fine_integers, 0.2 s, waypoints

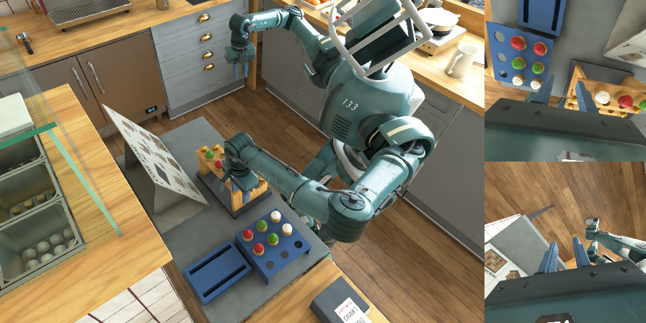R 332 -394 218, 1 0 -100, -100 -7 -1, 29. L 463 142 183, 0 0 -100, 39 -92 0, 42. Base. Camera 574 653 966, -14 -62 -77, -97 24 -1
33202,-39371,21816,-22873,21395,-83,2905,46320,14176,18304,-30780,-6266,-10,4238,0,0,0

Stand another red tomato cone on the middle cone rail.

33180,-39373,21785,-22880,21398,-88,2905,45586,18751,16340,-30805,-6135,-4,4238,10,2,-3
